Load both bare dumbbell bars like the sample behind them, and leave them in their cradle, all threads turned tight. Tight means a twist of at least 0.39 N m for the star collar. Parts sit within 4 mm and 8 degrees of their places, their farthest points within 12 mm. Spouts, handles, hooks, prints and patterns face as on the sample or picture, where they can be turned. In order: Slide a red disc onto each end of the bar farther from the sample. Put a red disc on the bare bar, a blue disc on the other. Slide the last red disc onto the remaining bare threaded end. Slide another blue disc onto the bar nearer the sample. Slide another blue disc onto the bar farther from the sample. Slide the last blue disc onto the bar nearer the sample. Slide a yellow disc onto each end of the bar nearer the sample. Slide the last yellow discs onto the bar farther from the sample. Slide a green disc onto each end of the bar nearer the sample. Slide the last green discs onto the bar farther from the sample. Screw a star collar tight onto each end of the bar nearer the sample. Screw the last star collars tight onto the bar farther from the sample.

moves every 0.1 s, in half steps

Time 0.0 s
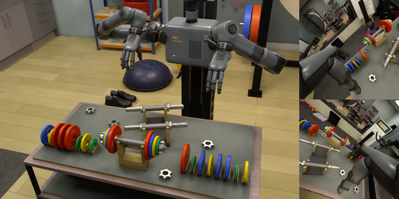C532 R471660597500600501457500410096t517487622i529606624m506607625r482607621e426646679 L558659531500600501543500590096t517513622i529394623m506393625r482393621e638663580

hold
R500496500 L500496500
R500486500e500486500 L500486500e500486500
R500474500e499472502 L500474500e502472501
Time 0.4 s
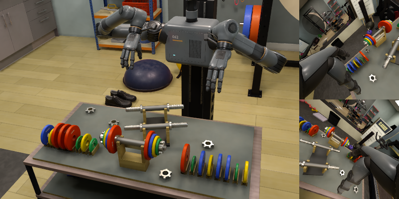C532 R471658596500600501457500410096t517487622i529606624m506607625r482607621e426644679 L558656531500600501543499590096t517513622i529394623m506393625r482393621e638662579

R500462500e500462500 L499462502e500462500
R501452503e501458498 L501452503e498458499
R500448500e501456496 L500448500e498456499
R500454500e501458498 L500454500e498456499
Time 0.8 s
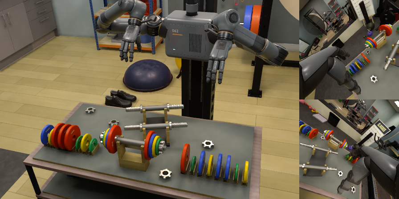C532 R471648596500600501457500410096t517487622i529606624m506607625r482607621e426635679 L558646531500600500543500590096t517513622i529394623m506393625r482393621e637653579

R500456500e500458500 L500456500e498458499
R500458500e500458500 L500458500e500458500
R500460500e500458500 L500458500e500458500
R500460500e499458502 L500460500e502458501
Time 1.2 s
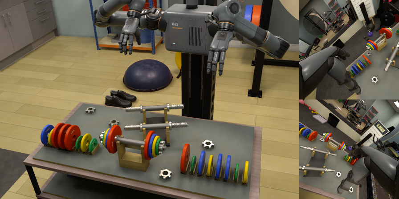C532 R471638596500600501457500410096t517487622i529606624m506607625r482607621e426626678 L558636531500600501543499590096t517513622i529394623m506393625r482393621e637643579

R500460500e499460502 L500462500e502460501
R500462500e500464500 L500464500e500464500
R500466500e500466500 L500464500e500466500
R500466500e500464500 L500464500e500466500
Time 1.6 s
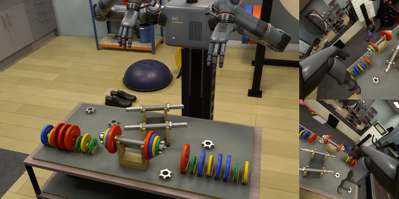C532 R471630596500600501457500410096t517487622i529606624m506607625r482607621e426618679 L558628531500600501543500590096t517513622i529394623m506393625r482393621e637635579

R499464502e499462502 L500464500e500464500
R499464502e499462502 L501466503e503462503
R500474500e499466504 L501474503e505466504
R502488501e498482506 L500486500
